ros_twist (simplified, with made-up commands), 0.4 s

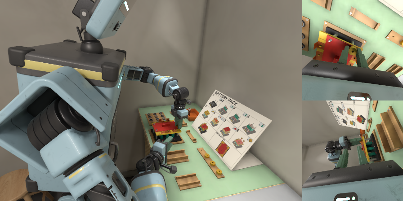R 326 70 131, 60 80 0, 0 0 -100, 28. L 416 269 95, 0 -1 -100, 35 -94 0, 24. Base. Camera 183 -563 633, 7 91 -40, 100 -8 0

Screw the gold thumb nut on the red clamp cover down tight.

right_twist: {linear: {x: 0.000, y: 0.000, z: 0.000}, angular: {x: 0.00, y: 0.00, z: 0.00}}
right_gripper: {position: 0.028}
left_twist: {linear: {x: 0.000, y: 0.000, z: 0.000}, angular: {x: 0.00, y: -0.01, z: -2.07}}
left_gripper: {position: 0.015}
cmd_vel: {linear: {x: 0.000, y: 0.000}, angular: {z: 0.000}}
